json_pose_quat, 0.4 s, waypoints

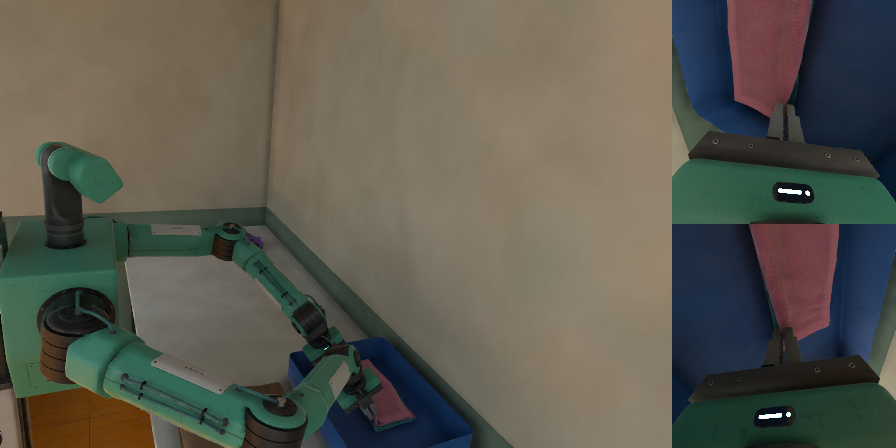R 726 -275 44, 52 1 -85, 85 0 52, 5. L 723 -76 44, 52 -1 -85, -85 1 -52, 4. Base. Camera 131 -1118 889, 43 84 -32, 90 -42 11
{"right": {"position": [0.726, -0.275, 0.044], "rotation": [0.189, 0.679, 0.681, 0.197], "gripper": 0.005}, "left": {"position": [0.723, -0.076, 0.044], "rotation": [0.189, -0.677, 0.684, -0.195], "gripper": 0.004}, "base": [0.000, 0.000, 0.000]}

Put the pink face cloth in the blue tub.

{"right": {"position": [0.726, -0.276, 0.046], "rotation": [0.192, 0.678, 0.682, 0.195], "gripper": 0.020}, "left": {"rotation": [0.193, -0.676, 0.684, -0.195], "gripper": 0.019}}
